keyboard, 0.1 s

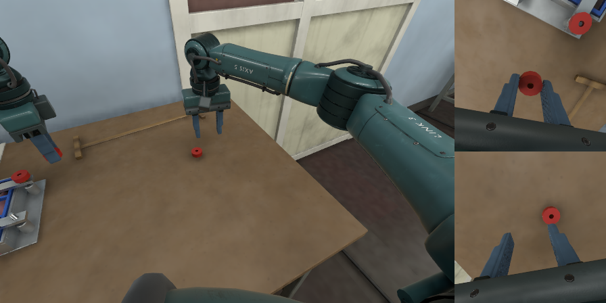R -52 372 483, 0 100 -1, -96 0 -29, 49. L -372 319 343, 1 100 0, -61 0 80, 31. Base. Head -17 43. Camera 456, 0 68 73, 100 0 0

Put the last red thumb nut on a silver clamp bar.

R> a6 f4 s1 L> a17 s8 q3 x13
